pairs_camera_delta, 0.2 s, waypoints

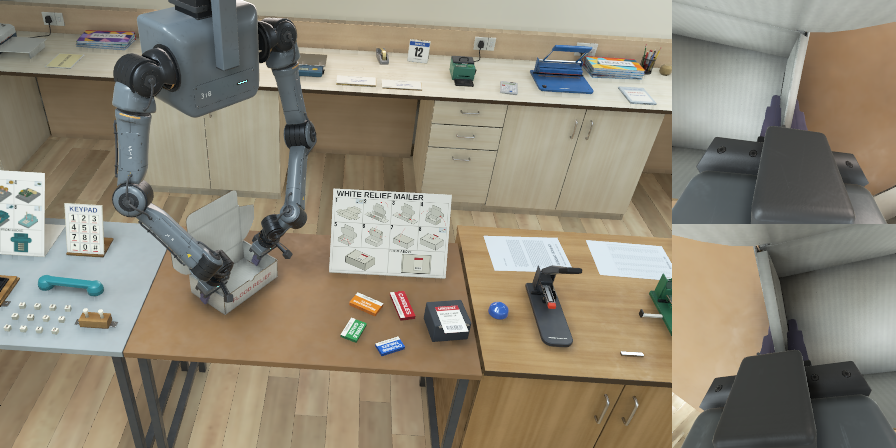R -432 246 2028, -34 59 73, 62 -44 65, 14. L -282 129 2182, -35 57 74, 62 -46 64, 13. Base. Camera 1442, 4 -80 -59

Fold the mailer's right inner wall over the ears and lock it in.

R: position x=-3 y=+3 z=+4 rotation rx=+0.9 ry=-0.5 rz=+1.0 grip=-2 | L: position x=+0 y=+11 z=+7 rotation rx=+0.8 ry=+0.3 rz=-0.7 grip=-6 | base forward=+0 left=+0 turn_left=+0.0
